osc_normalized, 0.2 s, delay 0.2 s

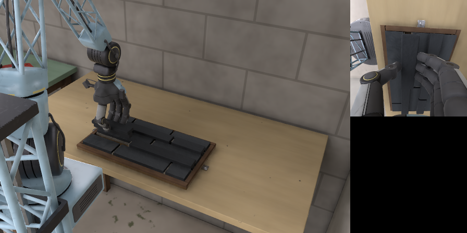R 474 27 102, 3 0 -100, 99 -11 3, 34, tips 0 -29 175, 30 28 178, 0 28 178, -30 28 178. Base. Camera -466 -561 836, 79 29 -54, 36 -93 2

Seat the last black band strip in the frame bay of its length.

[-0.002, -0.001, -0.015, 0.000, 0.000, 0.000, 0.75, 0.000, 0.000, 0.000, 0.000, 0.000, 0.000, 0.000, 0.000, 0.000, 0.000, 0.000, 0.000, 0.000, 0.000, 0.000]
